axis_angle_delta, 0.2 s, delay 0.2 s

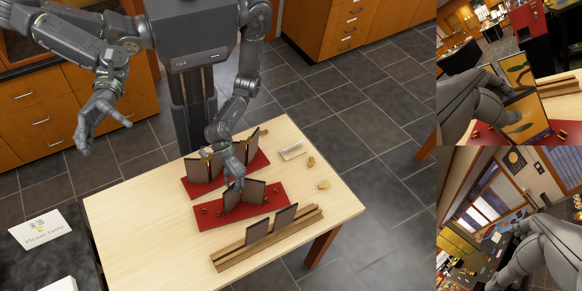R 529 -299 1468, 96 27 -12, 26 -96 -6, 81, tips 13 -10 103, 18 89 104, 3 90 105, -11 90 102, -24 88 86. L 451 -2 954, 28 -20 -94, -85 -51 -14, 17, tips 13 -24 105, 20 -54 106, 6 -54 106, -8 -34 56, -18 -33 50. Base. Camera 1019 -194 2011, -58 15 -80, 30 95 -4

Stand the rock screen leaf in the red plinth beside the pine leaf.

right position: 0.0 0.0 0.0
left position: 0.3 0.1 3.7; rotation: 0.27 -0.60 -0.75 0.6; gripper: 1.9; thumb: 0.0 0.1 0.0; index: 0.0 -0.1 0.0; middle: 0.0 -0.2 0.0; ring: 0.0 0.0 0.0; little: 0.0 0.0 0.0
base: 0.0 0.0 0.0
